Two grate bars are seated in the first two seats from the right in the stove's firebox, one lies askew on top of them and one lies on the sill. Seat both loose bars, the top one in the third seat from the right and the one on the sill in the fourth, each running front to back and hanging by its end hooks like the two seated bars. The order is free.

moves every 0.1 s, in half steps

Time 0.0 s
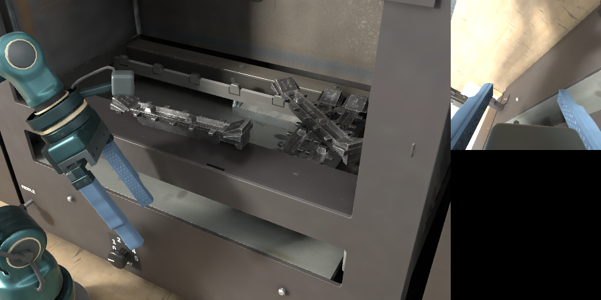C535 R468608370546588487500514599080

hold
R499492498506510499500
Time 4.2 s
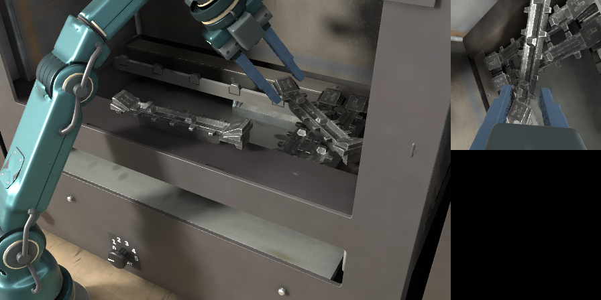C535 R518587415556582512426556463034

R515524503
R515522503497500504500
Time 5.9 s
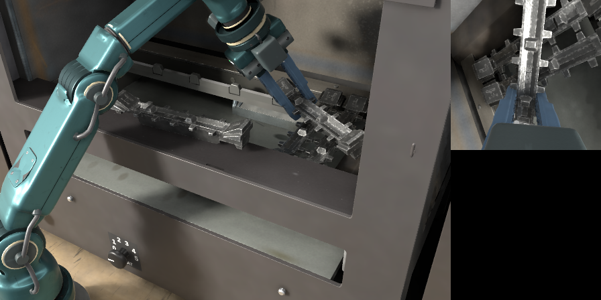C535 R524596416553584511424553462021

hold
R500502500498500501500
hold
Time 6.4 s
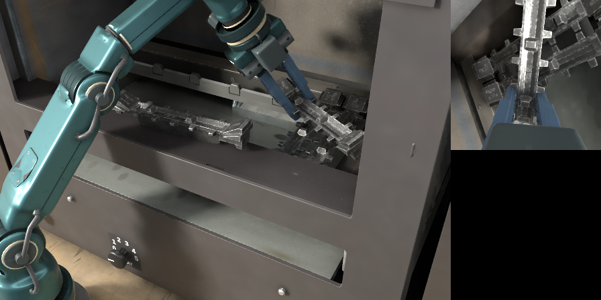C535 R524596416553584511424553462021

R500500500
R500494500501500497500
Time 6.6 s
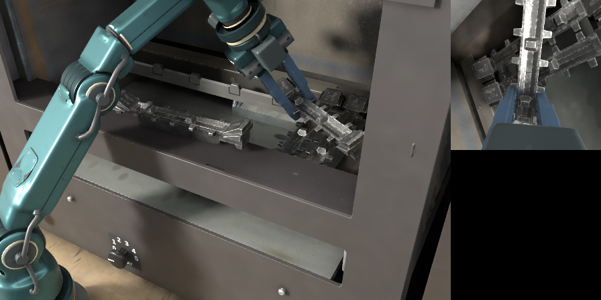C535 R524596416553584511424553462021

R501486502502500495500
R501476502503500492500
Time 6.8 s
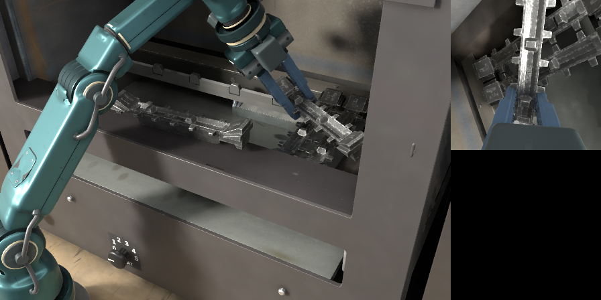C535 R524596416554584512424554463022

R502466499501500488500
R501464497498494488500
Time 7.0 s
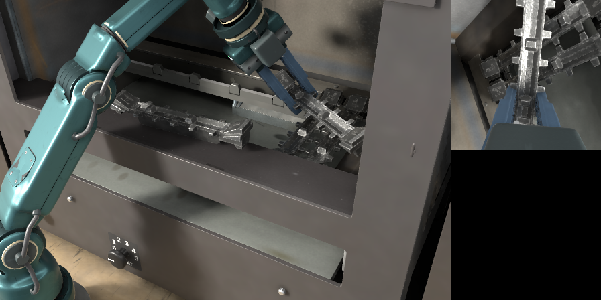C535 R524593416556582512426556463021

R499466498491484487500
R495478498478468489500
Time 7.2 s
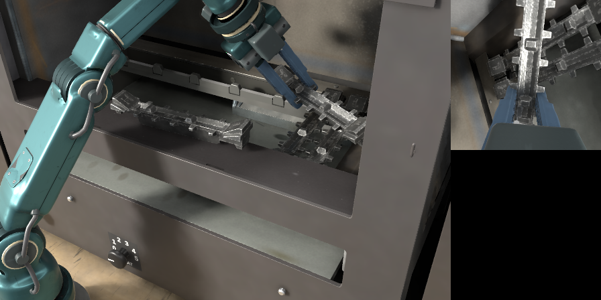C535 R524590416558580514430558458021

R492490497467454492500
R489500497461444495500
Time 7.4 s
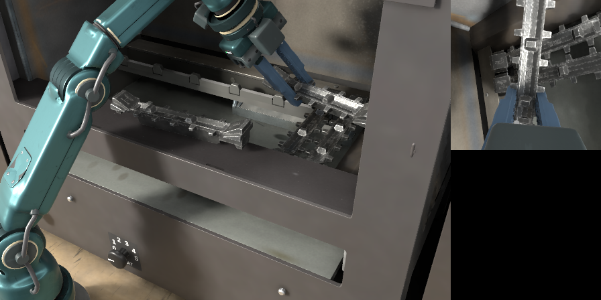C535 R523590416558581514439554442021

R487504496460442496500
R483504493462440497500
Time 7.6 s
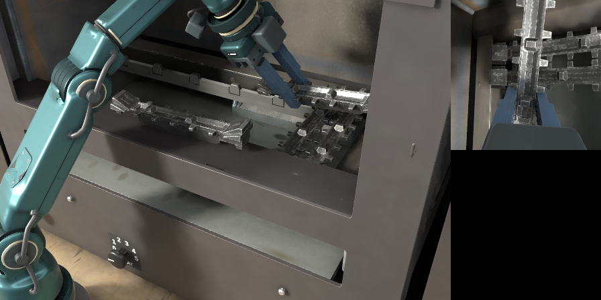C535 R522591416555582515452546426021

R482504491462440497500
R482506491465438498500
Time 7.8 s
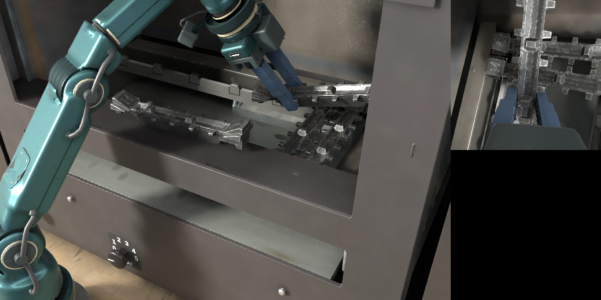C535 R520592415552584516467538413021

R482506491464438496500
R482504491467436497500
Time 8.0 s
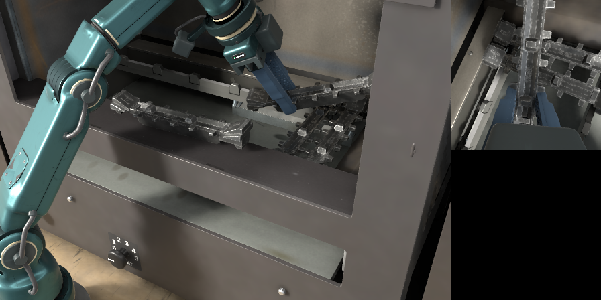C535 R519593414549585518485528405021

R480504492469436496500
R482504491470436495500
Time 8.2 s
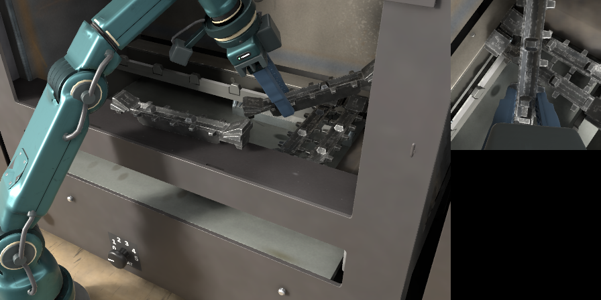C535 R517593414546587519505519402021

R480504492472436494500
R481502490474434493500
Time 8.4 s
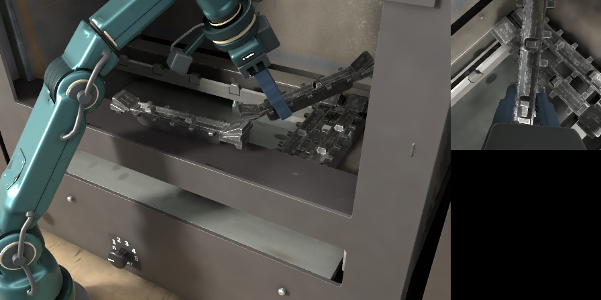C535 R515594413543588521524511404021

R480500488474434493500
R480500488476434492500
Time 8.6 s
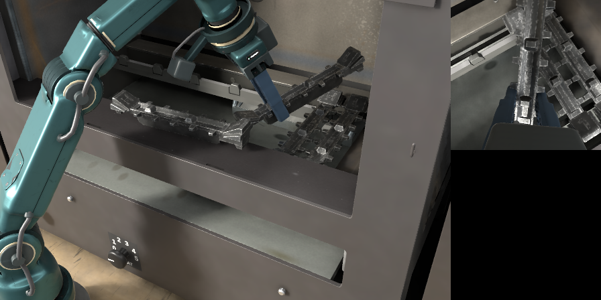C535 R513595412539589522544503410021

R482500487476436492500
R484496486478438491500
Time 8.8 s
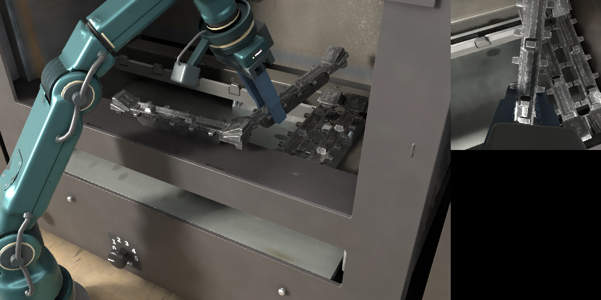C535 R512595411536590523561496421021

R484494486478440491500
R489492488482450491500
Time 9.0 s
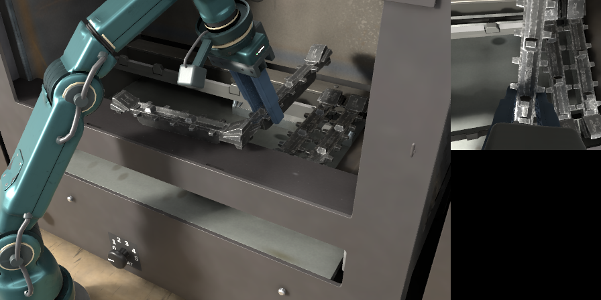C535 R510595409534591523574489434021

R493492490485460492500
R497494495493476495500
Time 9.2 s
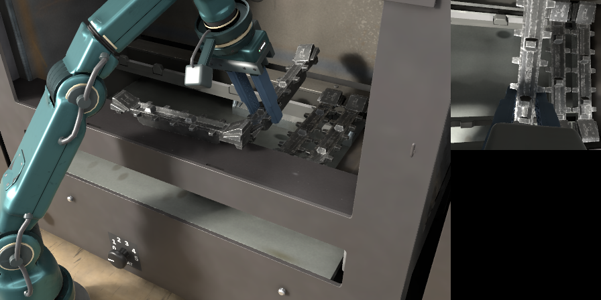C535 R510595408533592523581485444021

R498494496
hold
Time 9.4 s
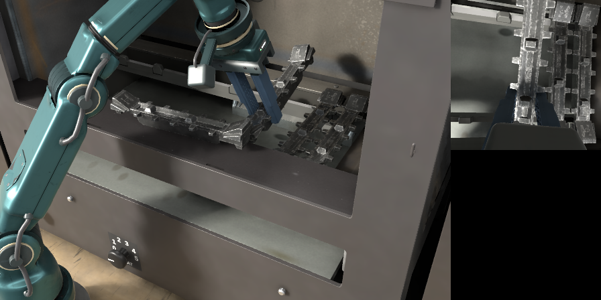C535 R509595408532592523583484446021

hold
hold
R500498500494500497500
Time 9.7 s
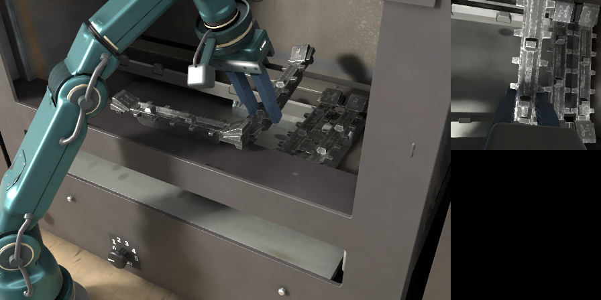C535 R509594408532592523583484446021

R499502498487500496500
R496506497477500494500
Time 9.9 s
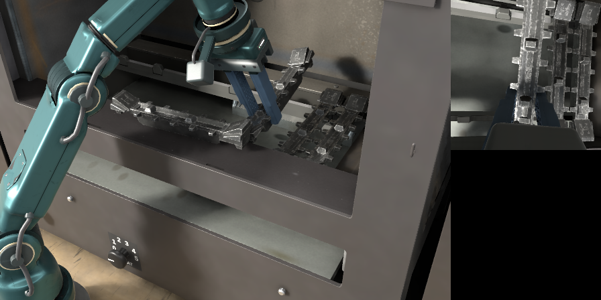C535 R509595408533593517583480447021

R497508495474502493500
R499512494480500497500
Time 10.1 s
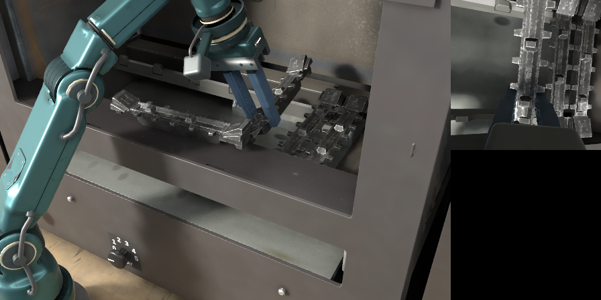C535 R509596407535593509582474449021

R503516494492500502500
R506518495500500504500
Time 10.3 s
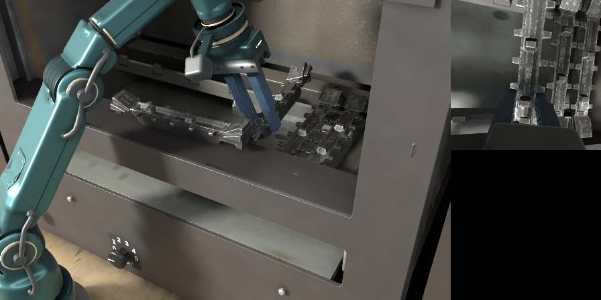C535 R509598407533594506582474450021

R509518495503500505500
R507516496503500505500
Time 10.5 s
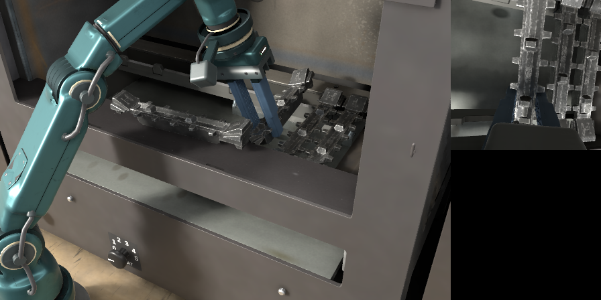C535 R510600406532595507583476449021

R505512497503500505500
R504508498
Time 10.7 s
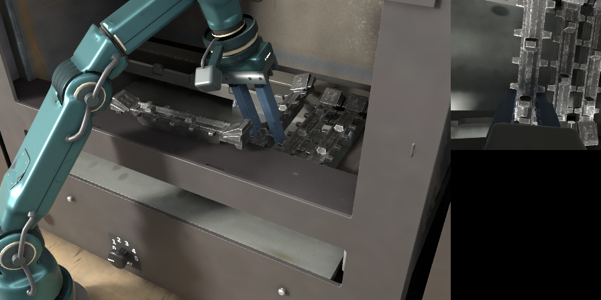C535 R510602406530595507583478449021

R502504499501500502500
hold
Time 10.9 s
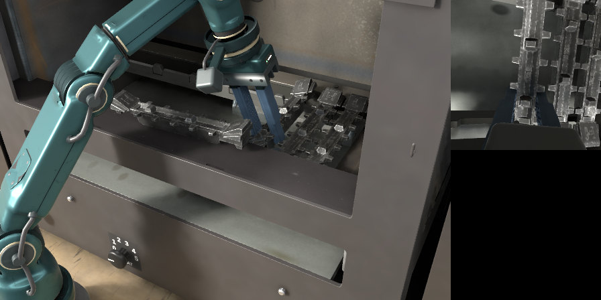C535 R510603406529596506583478449022

R503504501500500500510
R503502501500500500504
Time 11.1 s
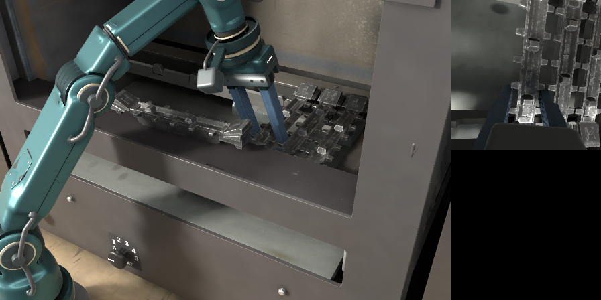C535 R511603406529596506583478449032

hold
R505502497503504501500
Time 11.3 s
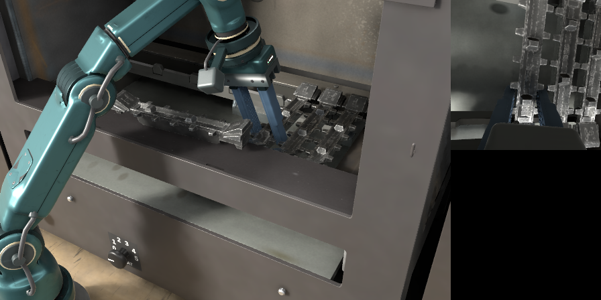C535 R511603406529596506583478449026

R508500494504508500500
R508500494503508501500
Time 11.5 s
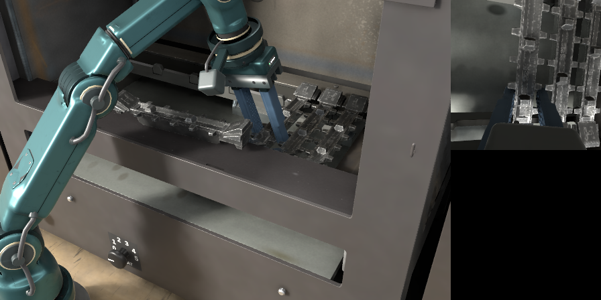C535 R511603405529596507582479447026

hold
R502500499500502500500
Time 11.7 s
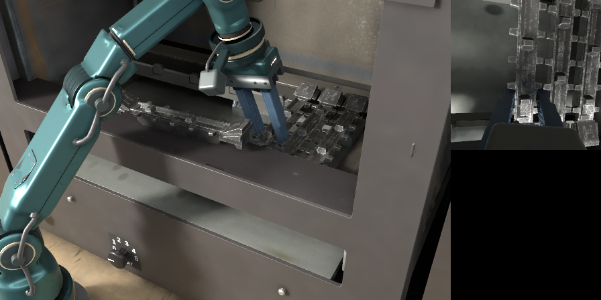C535 R512603405528596507581480446026

hold
hold
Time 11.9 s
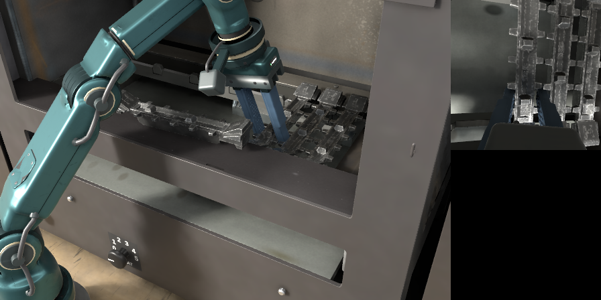C535 R512603405529596507581480445026

hold
R497488499501500497500
R494478497503500496500
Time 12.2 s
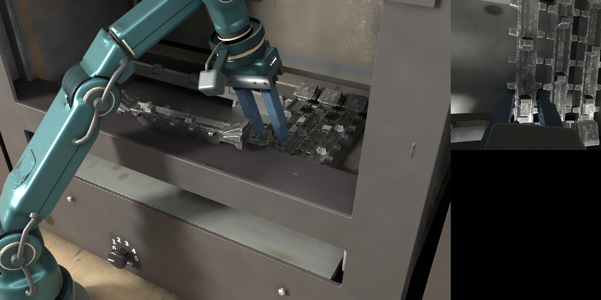C535 R512602405529595507581479445026

R489466497505500493500
R487462498505498493500
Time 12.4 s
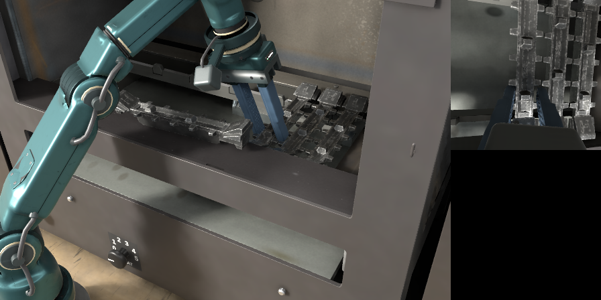C535 R511600405531595508581479445026

R485458497509488491500
R480456497511474490504
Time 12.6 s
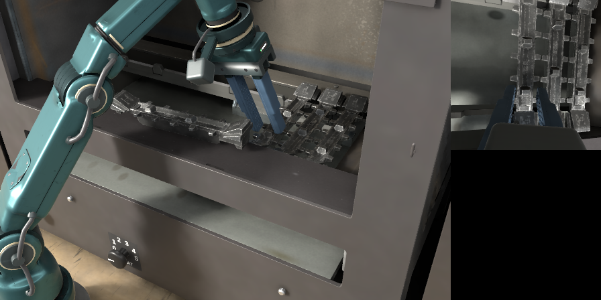C535 R510596404533594511581478446026

R472450494514458488500
R461442495514444484500
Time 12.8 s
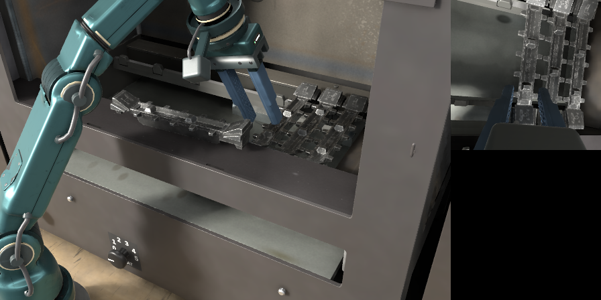C535 R507592404535592518586477455030

R451436492513430477500
R439434487509420470500
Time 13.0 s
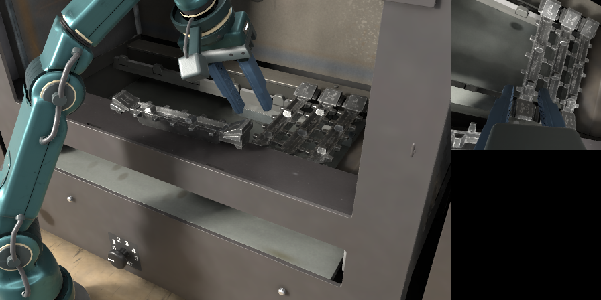C535 R504586403535589529592473471030

R434444478502412465500
R431458471495408460500
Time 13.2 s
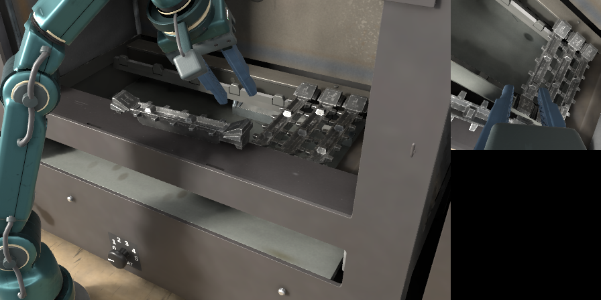C535 R498580402535584540593464495030

R432476465485406458500
R434490464480410456500
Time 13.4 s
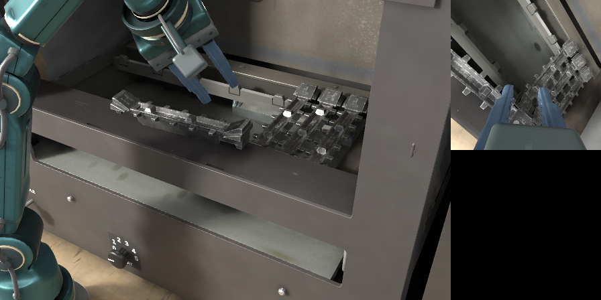C535 R492578399533581548585452522030

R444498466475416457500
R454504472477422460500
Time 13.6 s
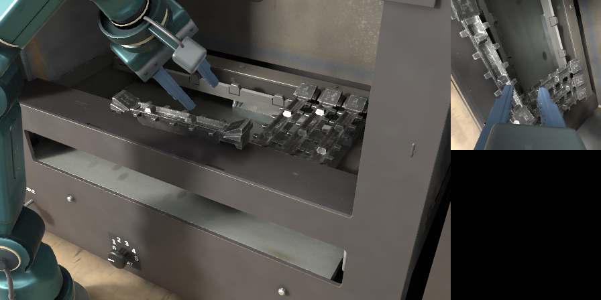C535 R486577395531580551569444546030

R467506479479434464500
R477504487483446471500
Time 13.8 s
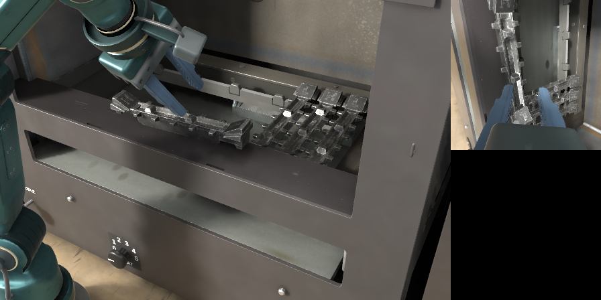C535 R483578393529580552550441563030

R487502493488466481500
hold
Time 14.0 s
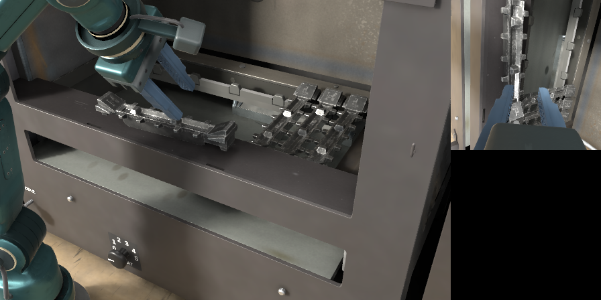C535 R481578393529580552537440571030

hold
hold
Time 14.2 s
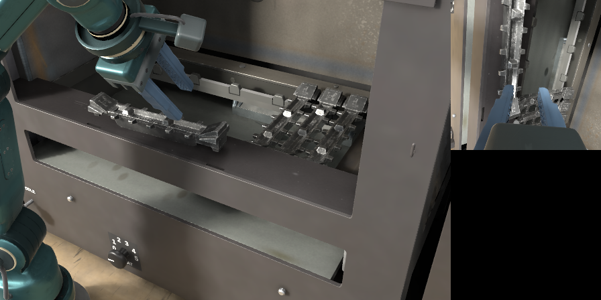C535 R481578393528580552535441572030

R489506501495500503500
R479510502489500506500
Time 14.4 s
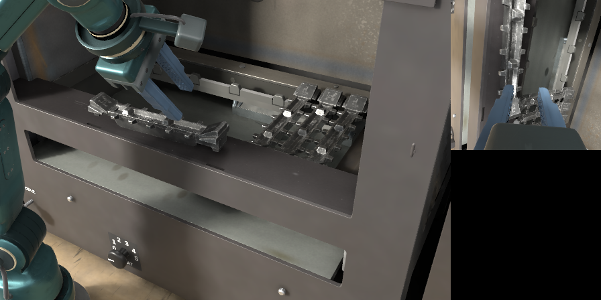C535 R481578393528581552536441573030

R469516505484500508500
R464518505481502512500
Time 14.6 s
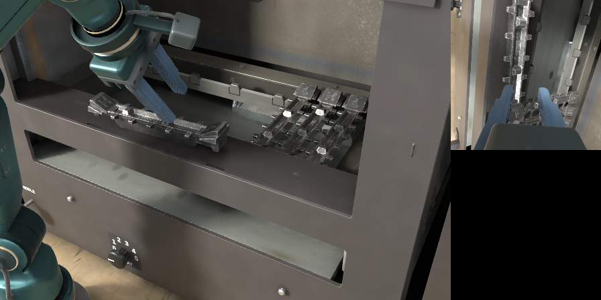C535 R478579393526584548537445575030

R471522509481502515500
R480524508482500514500
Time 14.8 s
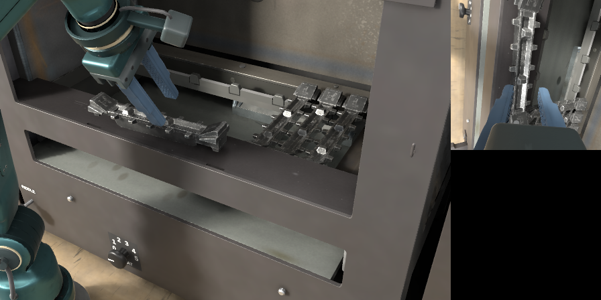C535 R475581394523587543540452578030

R492526511489500514500
R500526509495500516500
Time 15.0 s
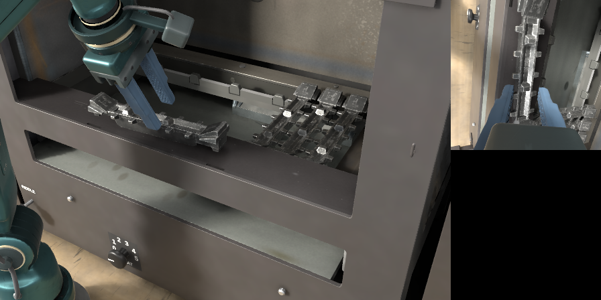C535 R474583394519590539541457580030

R506524511499500516500
R506524511500500513500
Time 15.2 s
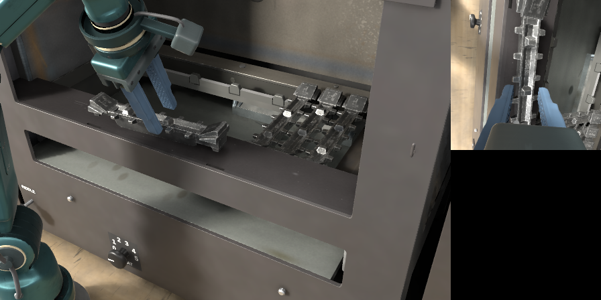C535 R475586395514591538544459580030

R503524510499500512500
R502522508501500511500
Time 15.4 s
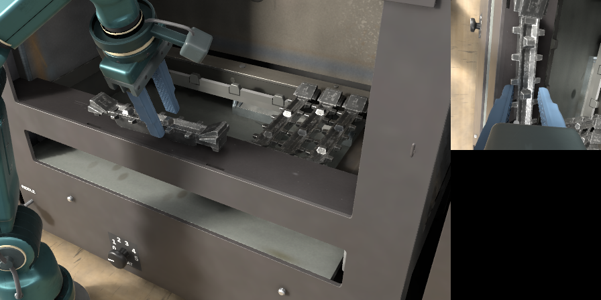C535 R475588396511592538545461580030

R501516506500500509500
R503510505
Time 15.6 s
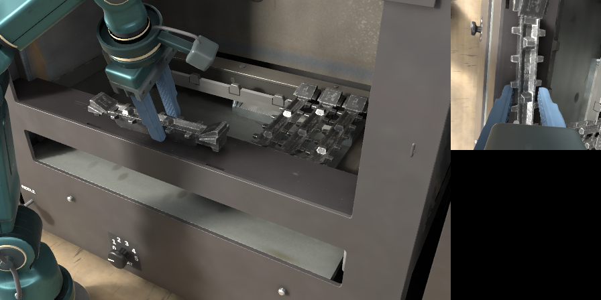C535 R475590397508592538546462580030

R502506504
hold
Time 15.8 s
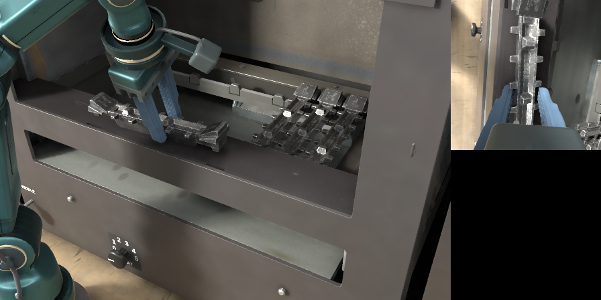C535 R475590397507592538547463580030

hold
hold
R500500500500500500470
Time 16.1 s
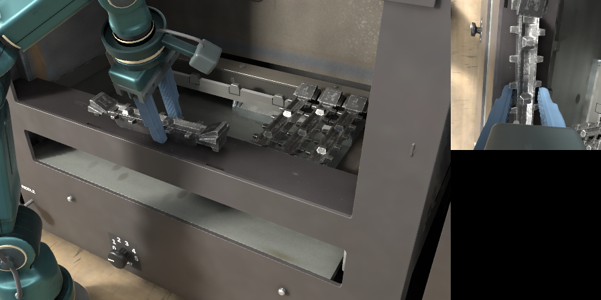C535 R475590397507592538547463580030

hold
hold
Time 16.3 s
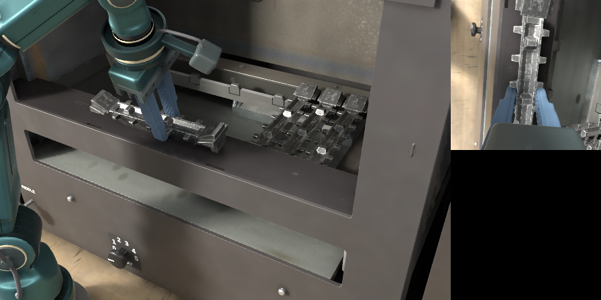C535 R475590397507592538547463580021

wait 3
R500490500503500496500
R501482502503502494500
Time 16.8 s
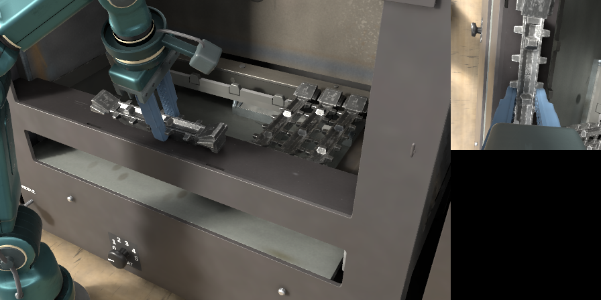C535 R475590397507592538546463580021

R504476503502512495500
R508476507500524500500
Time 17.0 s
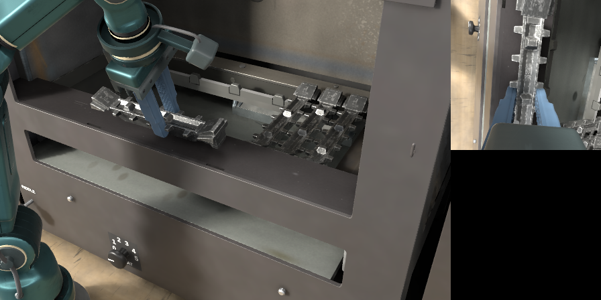C535 R476589397510592539547461579021

R516478514500540504500
R527482522501552506500
